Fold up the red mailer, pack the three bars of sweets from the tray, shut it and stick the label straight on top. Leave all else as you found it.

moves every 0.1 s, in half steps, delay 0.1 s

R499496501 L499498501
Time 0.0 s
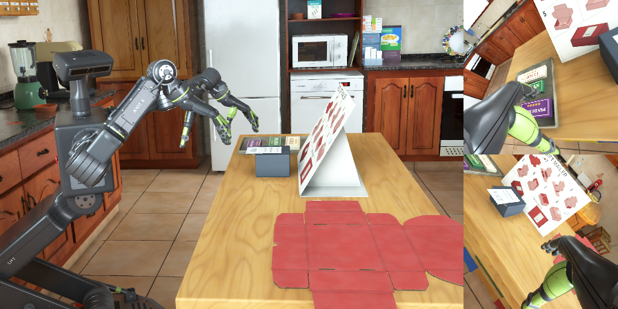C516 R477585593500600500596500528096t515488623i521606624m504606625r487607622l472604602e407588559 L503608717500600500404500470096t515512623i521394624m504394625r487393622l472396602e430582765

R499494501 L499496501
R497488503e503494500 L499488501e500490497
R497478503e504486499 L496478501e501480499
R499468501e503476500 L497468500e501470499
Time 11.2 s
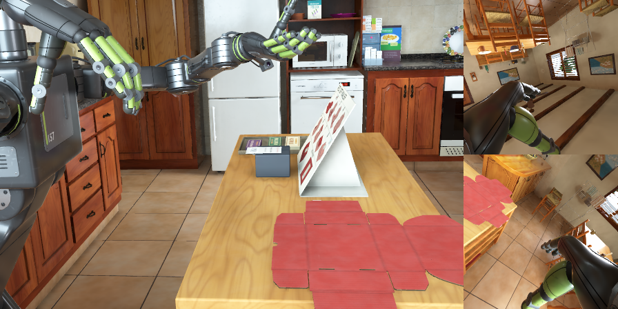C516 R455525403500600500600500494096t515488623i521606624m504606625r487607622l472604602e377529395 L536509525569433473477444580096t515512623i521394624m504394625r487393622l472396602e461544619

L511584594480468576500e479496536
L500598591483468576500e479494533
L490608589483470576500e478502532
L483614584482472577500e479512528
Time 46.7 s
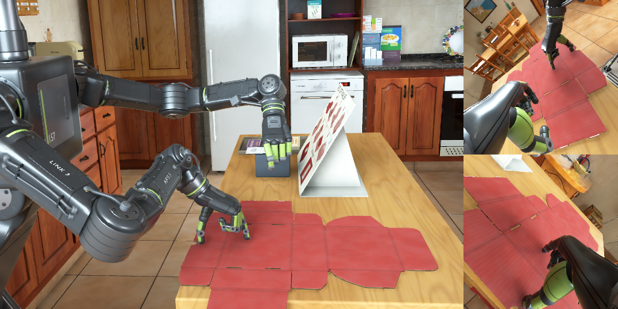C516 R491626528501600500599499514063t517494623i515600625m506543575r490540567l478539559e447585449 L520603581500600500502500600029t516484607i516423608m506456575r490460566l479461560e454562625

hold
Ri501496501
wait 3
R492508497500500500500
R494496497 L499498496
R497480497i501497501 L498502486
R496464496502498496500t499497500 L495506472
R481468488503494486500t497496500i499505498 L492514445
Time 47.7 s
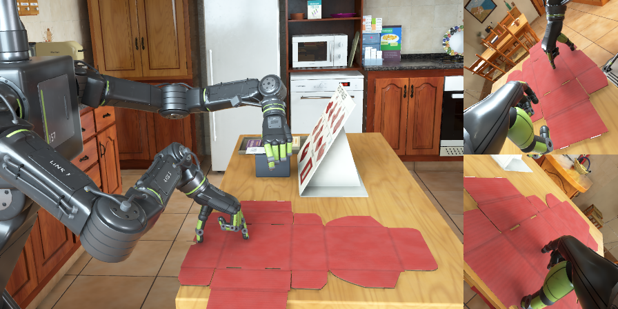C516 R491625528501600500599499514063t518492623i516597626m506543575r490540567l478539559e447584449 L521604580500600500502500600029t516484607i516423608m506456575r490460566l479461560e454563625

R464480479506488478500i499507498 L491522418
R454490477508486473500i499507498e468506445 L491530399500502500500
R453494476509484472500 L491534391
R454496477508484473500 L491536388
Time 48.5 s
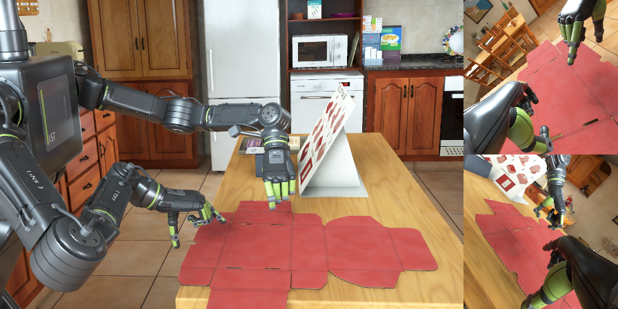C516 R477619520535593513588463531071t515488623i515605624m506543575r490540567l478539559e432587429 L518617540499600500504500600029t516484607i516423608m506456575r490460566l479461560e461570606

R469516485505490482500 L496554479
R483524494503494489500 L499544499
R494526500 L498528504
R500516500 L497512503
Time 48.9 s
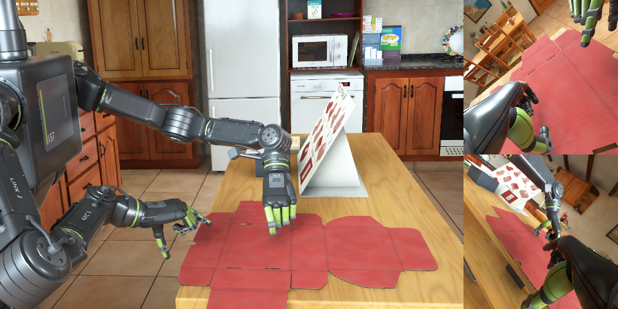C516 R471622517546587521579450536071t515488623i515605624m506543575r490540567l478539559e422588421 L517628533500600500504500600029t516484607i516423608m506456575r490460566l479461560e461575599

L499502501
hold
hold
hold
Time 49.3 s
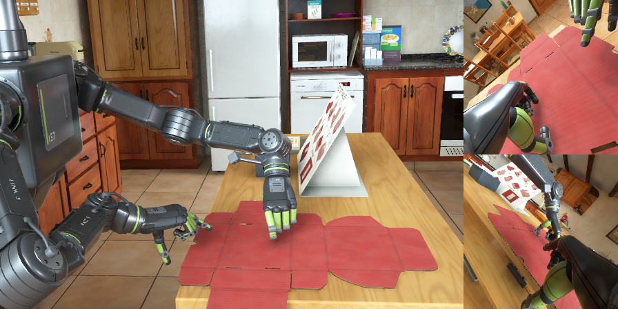C516 R471624517546586521579450536071t515488623i515605624m506543575r490540567l478539559e421589421 L517630533500600500504500600029t516484607i516423608m506456575r490460566l479461560e460576599

hold
R500498503
R501498504
hold
hold
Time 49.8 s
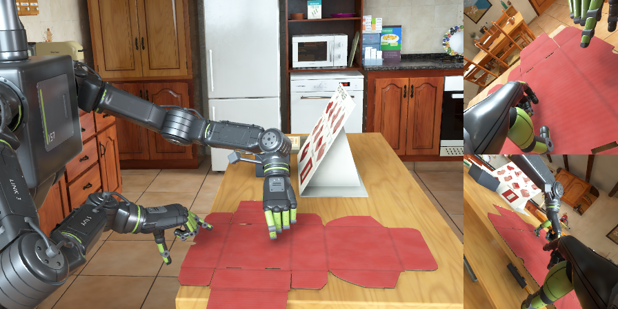C516 R472624517546586521579450536071t515488623i515605624m506543575r490540567l478539559e422589422 L517630533500600500504500600029t516484607i516423608m506456575r490460566l479461560e460576599

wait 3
R499498501t500504501i500498501
Rt500515501i500489502
Rt500517498i500489501
Rt500513494i500487496
Rt500511488i500489491
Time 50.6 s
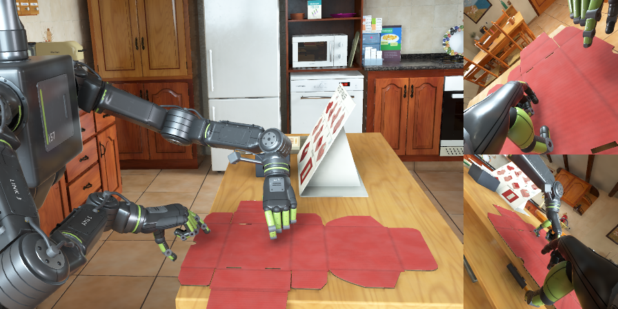C516 R472624517546586521579450536049t515504623i515594625m506543575r490540567l478539559e422589422 L517630533500600500504500600029t516484607i516423608m506456575r490460566l479461560e460576599

Rt500510486i500486483
Rt500505491i501491487
Rt500504494i501497492
Rt500503499i500500501r500500499
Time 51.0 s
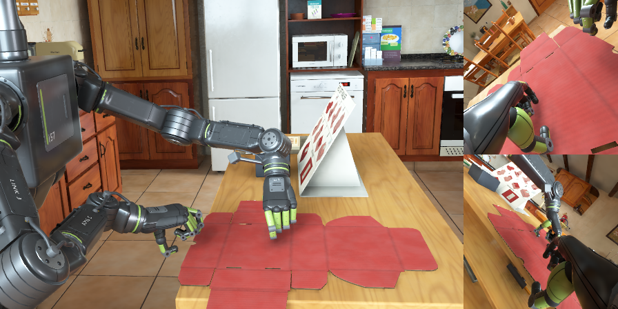C516 R472624517546586521579450536031t516515609i516577608m506543575r490540567l478539559e422589422 L517630533500600500504500600029t516484607i516423608m506456575r490460566l479461560e460576599

Rt500501499i499500500
Rt500502500i500496498m500500499
Rt500506499i501492496m500500497r500500497l501501498
Rt500500499i500501500m500500499r500500499l501500499
Rm500500501r500500501l500500501
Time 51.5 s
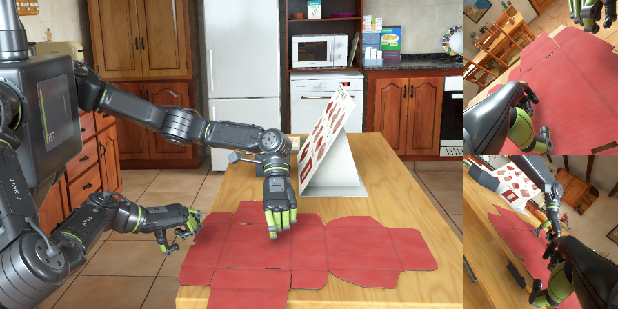C516 R472624517546586521579450536023t516520607i517573606m506543573r490540564l479539558e422589422 L517630533500600500504500600029t516484607i516423608m506456575r490460566l479461560e460576599

hold
Ri500501500
L497502500
L497508500
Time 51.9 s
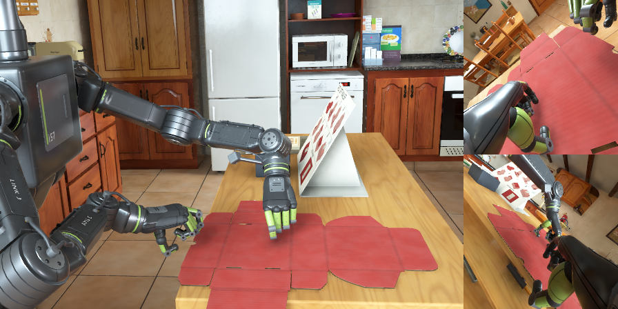C516 R472624517546586521579450536028t516517607i516577608m506543574r490540566l478539560e422589422 L517630533500600500504500600029t516484607i516423608m506456575r490460566l479461560e460576599

L499512501
L499512501
L497512503
L497518503
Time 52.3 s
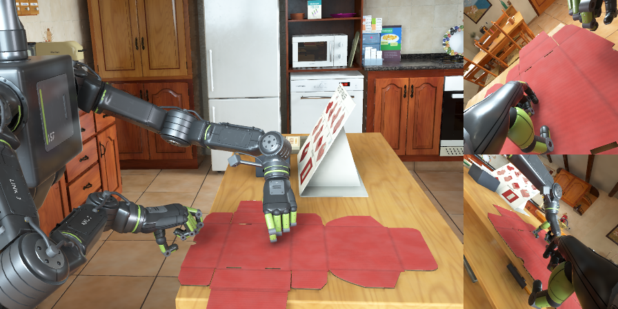C516 R472624517546586521579450536028t516517607i516577608m506543574r490540566l478539560e422589422 L517632533500600499504501600029t516483607i516423608m506456575r490460566l479461560e460576598

L499524501
L497528500t499500500
L496530501
Lt499501500
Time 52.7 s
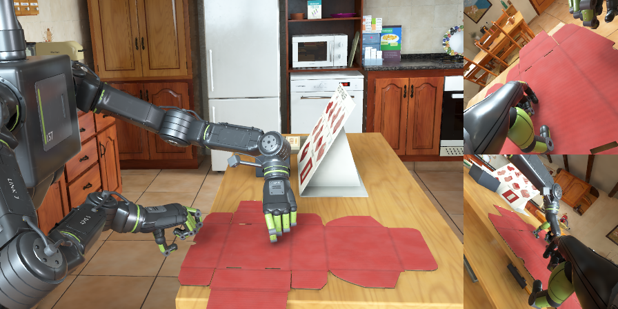C516 R471624518546586521578449536028t516517607i516577608m506543574r490540566l478539560e422589422 L518632533501600499504501600028t517483606i516423607m506456575r490460566l479461560e460576597

hold
Li500500501
Lt498501501
R503508497 L496532501
R506518495e500498497 L496534501t498502501
R509530492 L496536501
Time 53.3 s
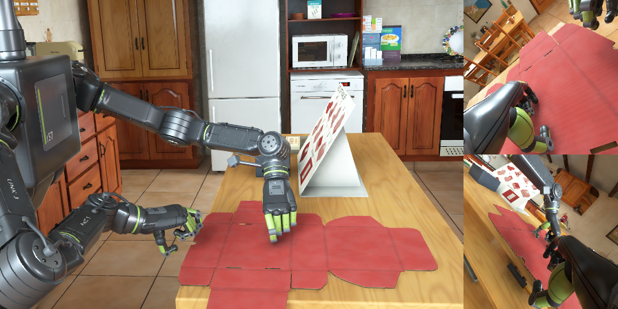C516 R471625517546586521578449536028t516517607i516577608m506543574r490540566l478539560e422589422 L518632533501600500503500600028t517483606i516423607m506456575r490460566l479461560e460576597

R513536491
R522528491 Li500499501
R530512494
R528494495498502504500
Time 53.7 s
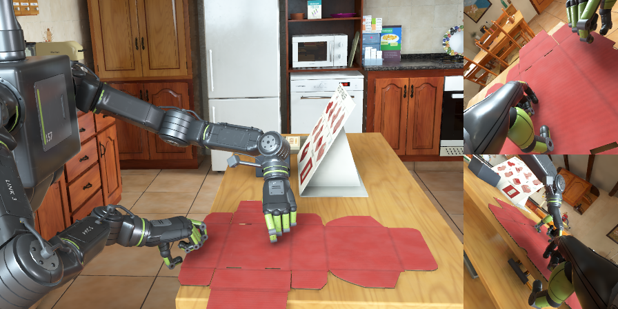C516 R475631515546586521578449536028t516517607i516577608m506543574r490540566l478539560e421589421 L518632533501600500503500600028t517483607i516423607m506456575r490460566l479461560e460576597

R521480496498506507500 Lt497502501
R520470498495512510500
R524464497495514513500
R531458495495516513500e541478514
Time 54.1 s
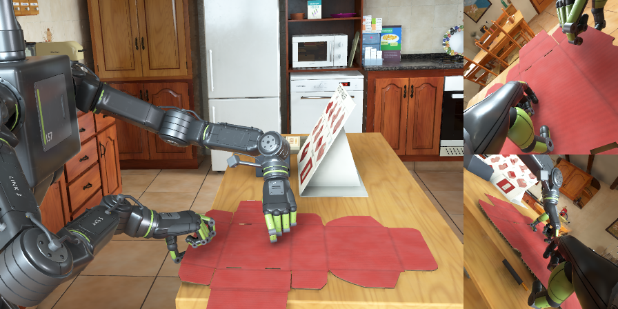C516 R478627515542589516583455532029t517516607i516577608m506543574r490540566l478539560e424588422 L518632533501600500503500600029t516483607i516423607m506456575r490460566l479461560e460576597

R537456493495516513500
R543458493494518514500
R548462493495518515500 Li500499502
R555468492497518514500t499502499
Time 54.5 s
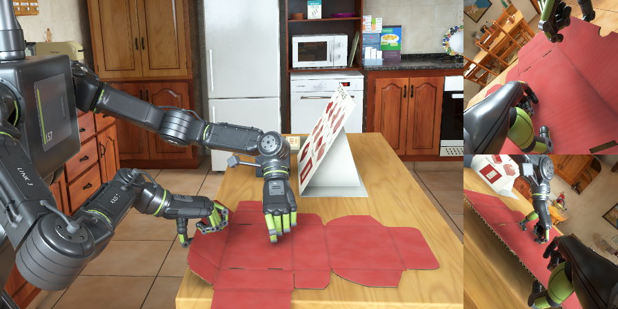C516 R485619512535593509591464522030t517515607i516577608m506543574r490540566l478539560e432583426 L518632533501600500503500600029t516483607i516423607m506456575r490460566l479461560e460576597

R563476491497520514500
R568488488497520514500
R571500485497520514500 L496538504
R571512485497520511500e527490526 Li500498502
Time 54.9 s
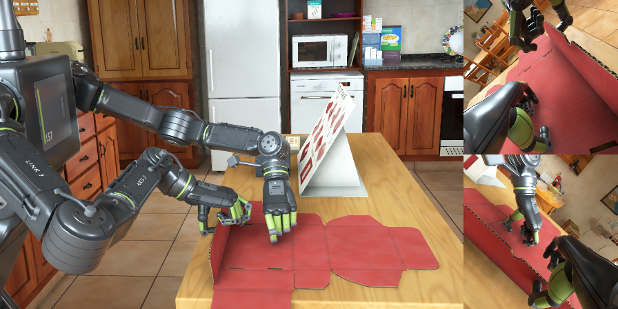C516 R496615510525597503596475509029t517516607i516577608m506543574r490540566l478539560e440580431 L518632533501600499503501600029t516483607i516423607m506456575r490460566l479461560e460576597

R566524485500520508500e522494526 Lt498503501
R551526488500516506500t498502499
R537524490500512506500
R516512493499506501500 L496538504
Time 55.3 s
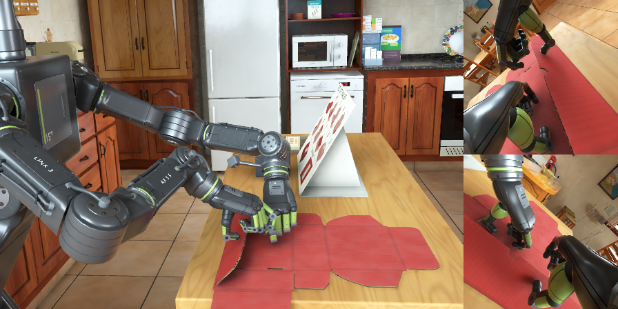C516 R507619508519598500598481497029t516516607i516577608m506543574r490540566l478539560e444579436 L518632533501600499503501600029t516483607i516423607m506456575r490460566l479461560e460576597

R497498491500502497500
R474486484499496493500
R447478476499490490500
R429482465500482489500t499500500 Li499497502
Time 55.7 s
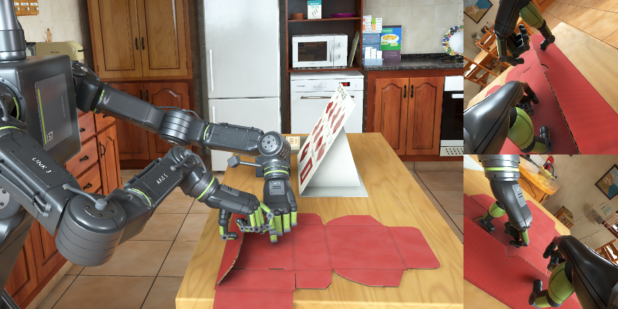C516 R504617506522598499598478498027t515518606i516577608m506543574r490540566l478539560e443579435 L518632532501600499503501600029t516483607i516423607m506456575r490460566l479461560e460576597

R425494455502474490500e438482413
R439504456502468493500t500499500 Lt499503501
R460508460502466493500
R474510467503466494500t501499501
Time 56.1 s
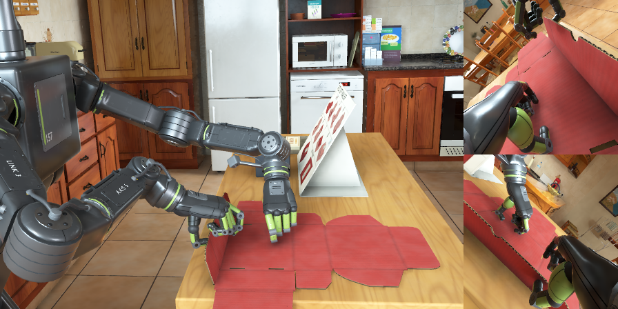C516 R490615497529596505594471516028t515518606i516577608m506543574r490540566l478539560e431576419 L518632532501600499503501600029t516484607i516423607m506456575r490460566l479461560e460576597

R480512470503466497500
R483510470503466497500t501499500
R485510470503470494500
R489508477502476496500
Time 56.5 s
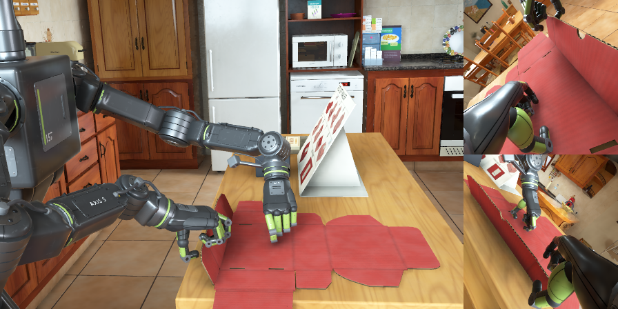C516 R485618490530594513586467539029t516517607i516577608m506543574r490540566l478539560e419569407 L518632532501600499503501600029t516484607i516423607m506456575r490460566l479461560e460576597

R493504487501484499500
R499502493501492499500 Li499496501
Lt500502501
hold
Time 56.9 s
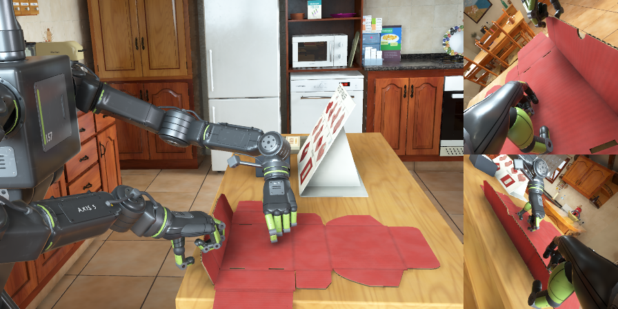C516 R483618488530594517581465548029t516517607i516577608m506543574r490540566l478539560e413565402 L518632532501600500503500600029t515484607i516423607m506456575r490460566l479461560e460576597

R504500502 Li499496502
hold
hold
R504502502
R507504502
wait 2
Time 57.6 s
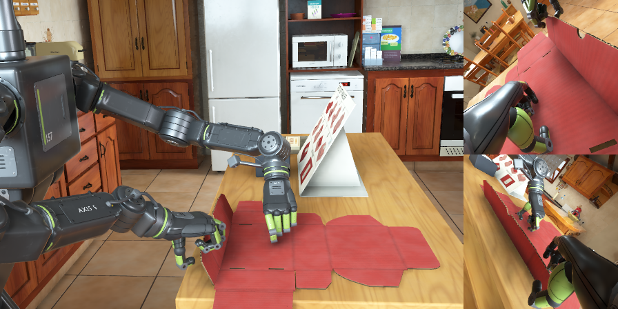C516 R484619488530594517581465547029t516517607i516577608m506543574r490540566l478539560e413565403 L518632532501600500503500600029t516483607i516423607m506456575r490460566l479461560e460576597

hold
R510508496500498500500 Lt500503501
R519514491
R531506490501506501500
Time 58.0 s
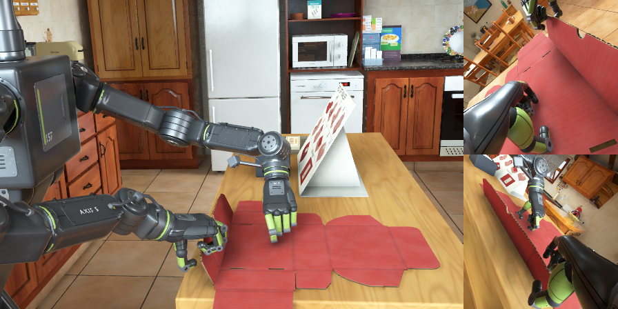C516 R485620487530594518580465548029t516517607i516577608m506543574r490540566l478539560e413565403 L518632532501600500503500600029t516483607i516423607m506456575r490460566l479461560e460576597

R543492493500516503500
R547484494499520501500 Lt501503502i499496503
R547486497499520501500
R544488503497522503500e535506520
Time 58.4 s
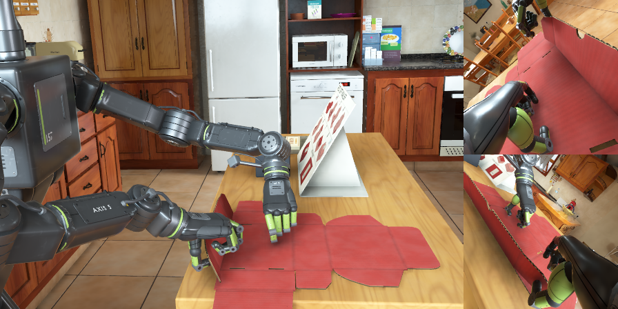C516 R493618485531594514586466539029t517516607i516577608m506543574r490540566l478539560e416566404 L518632532501600500504500600029t516483607i516423607m506456575r490460566l479461560e460576597

R541490508497522506500t499500500e542504524
R541494514498520507500 Lt501503501
R540496517497518508500t499501500
R539498524495518510500
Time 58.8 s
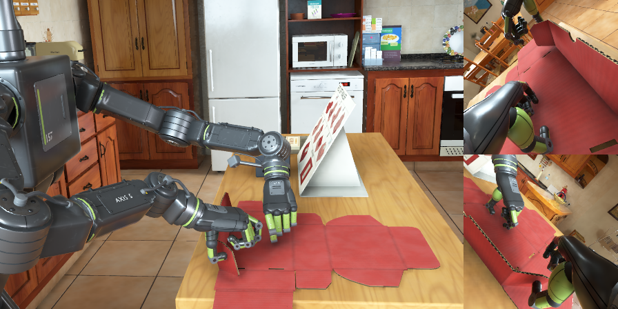C516 R501617487529595509592470525030t516516607i516577608m506543574r490540566l478539560e425568410 L518632532501600499504501600029t516484607i516423608m506456575r490460566l479461560e460576597

R537502531495518513500
R533508538497514514500
R528512545497512517500
R515518551497510517500t501500499
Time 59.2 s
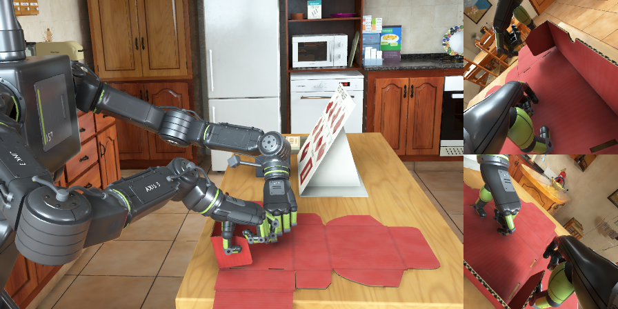C516 R508617493520598503597480514029t515517607i516577608m506543574r490540566l478539560e435570419 L518632532501600499504501600029t516484607i516423608m506456575r490460566l479461560e460576597

R502522555497506517500
R490526551498502518500t502500500e532506546
R482526545497500517500t502500500 Lt500503501i499495502
R476524536498500513500
